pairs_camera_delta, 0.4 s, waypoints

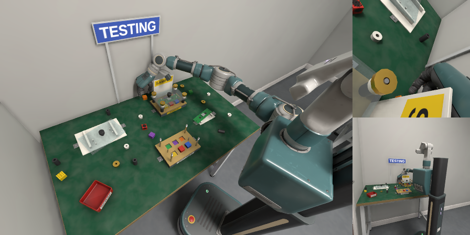R -187 -142 948, -17 53 83, -80 42 -43, 23, tips 15 21 124, 15 73 125, 7 43 74, -10 40 66, -22 39 59. Base. Camera 1460, 12 -66 -75

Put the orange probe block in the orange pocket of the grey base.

position x=-1 y=+12 z=+15 rotation rx=-0.5 ry=+0.4 rz=+0.1 grip=-1 thumb thumb_x=+0 thumb_y=+0 thumb_z=+0 middle middle_x=+0 middle_y=+0 middle_z=-1 ring ring_x=+0 ring_y=+0 ring_z=+0 little little_x=+1 little_y=+1 little_z=-1 | base forward=+0 left=+0 turn_left=+0.0
